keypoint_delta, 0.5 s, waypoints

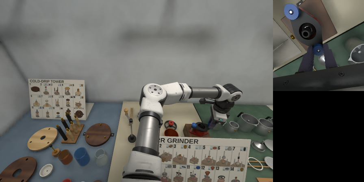R 413 543 415, 0 100 1, 36 -1 93, 23. Base. Camera 1472, 0 60 80, 100 0 0

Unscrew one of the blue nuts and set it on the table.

R499500500507500484497498518 B500500500
